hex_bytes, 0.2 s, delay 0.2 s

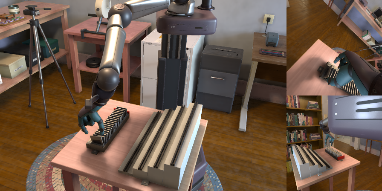R -177 641 813, 21 98 -7, -91 22 34, 36, tips 15 12 124, 15 82 126, 7 44 74, -10 40 66, -22 39 60. Base. Camera 720, 1 51 86, 100 -2 0

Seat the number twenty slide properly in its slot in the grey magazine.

8017FF8518008008009FA800800800800800800800800800800800800800800800800800800
